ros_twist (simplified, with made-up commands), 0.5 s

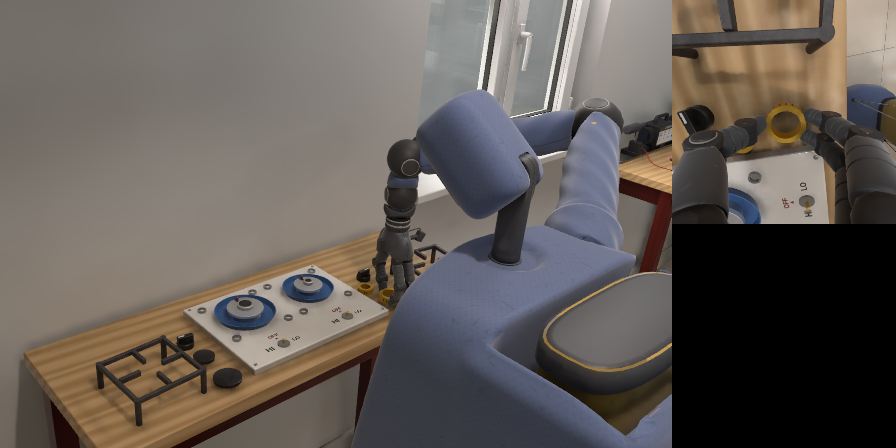R 617 -413 11, 1 0 -100, -97 24 -1, 44, tips 0 -33 176, 15 34 178, -15 33 178. Base. Camera -396 716 871, 67 -62 -41, -66 -75 6

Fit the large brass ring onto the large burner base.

twist: {linear: {x: 0.042, y: 0.122, z: 0.162}, angular: {x: 0.01, y: 0.00, z: -0.13}}
gripper: {position: 0.029}
thumb: {thumb_x: 0.000, thumb_y: 0.000, thumb_z: 0.000}
index: {index_x: 0.000, index_y: 0.000, index_z: 0.000}
middle: {middle_x: 0.000, middle_y: 0.000, middle_z: 0.000}
cmd_vel: {linear: {x: 0.000, y: 0.000}, angular: {z: 0.000}}
